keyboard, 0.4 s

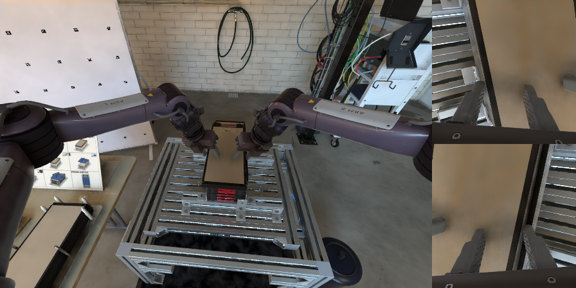R 95 495 483, -32 91 26, 94 27 19, 45. L -20 495 495, 36 91 20, 89 -27 -36, 46. Base. Camera 723, 0 67 74, 100 0 0

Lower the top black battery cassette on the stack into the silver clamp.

R> d1 r8 x4 L> r8 w1 x5
